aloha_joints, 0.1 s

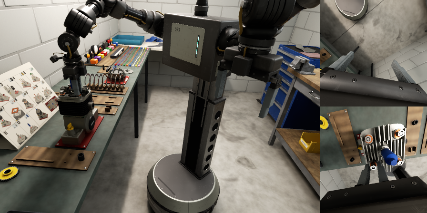R joints 112 4 -128 67 -64 34 12, 634 -131 1066, 0 0 -100, -63 -78 0, 21. L joints -20 135 20 103 -72 39 126, 439 486 1226, 0 0 -100, 0 100 0, 110. Torso joints 795. Base. Camera 866 689 1442, -57 -66 -49, -77 63 5
[-0.344, 2.363, 0.350, 1.800, -1.255, 0.684, 2.196, 1.00, 1.957, 0.067, -2.239, 1.170, -1.119, 0.598, 0.217, 0.19, 0.795, 0.000, 0.000, 0.000]

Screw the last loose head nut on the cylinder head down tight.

[-0.346, 2.360, 0.350, 1.803, -1.253, 0.681, 2.198, 1.00, 1.965, 0.064, -2.260, 1.184, -1.092, 0.605, -0.334, 0.19, 0.796, 0.000, 0.000, 0.000]
